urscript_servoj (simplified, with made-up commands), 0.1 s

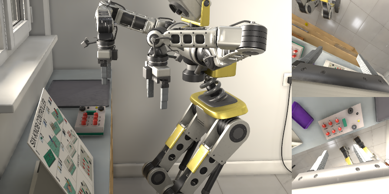R joints 110 17 -97 96 -71 87 101, 405 -13 211, 0 0 -100, -41 -91 0, 80. L joints -14 113 25 126 114 -85 43, 321 312 223, 0 0 -100, 0 100 0, 110. Torso joints 317. Base. Camera 830 1588 710, -33 -89 -33, -94 34 1
right: servoj([1.9187, 0.2971, -1.6931, 1.6734, -1.2374, 1.5188, 1.7646])
right: rq_move(70)
left: servoj([-0.2379, 1.9712, 0.4449, 2.1951, 1.9921, -1.4879, 0.7452])
left: rq_move(0)
set_torso([0.317])
set_base([0.000, 0.000, 0.0000])

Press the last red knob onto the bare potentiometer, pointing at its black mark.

halt
